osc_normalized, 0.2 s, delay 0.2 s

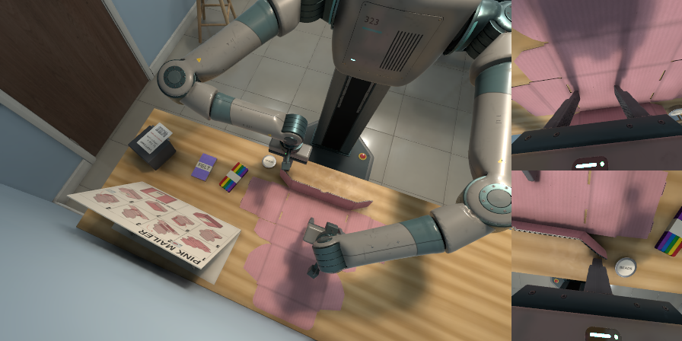R 406 -161 863, 0 0 -100, -1 -100 0, 0. L 567 28 859, -45 1 -89, -1 -100 0, 84. Base. Camera 794 -88 1753, -35 -18 -92, -37 93 -5

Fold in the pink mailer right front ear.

[0.178, -0.045, -0.015, 0.000, -0.212, 0.000, 1.00, 0.000, 0.000, 0.000, 0.000, 0.000, 0.000, -0.32, 0.000, 0.000, 0.000]
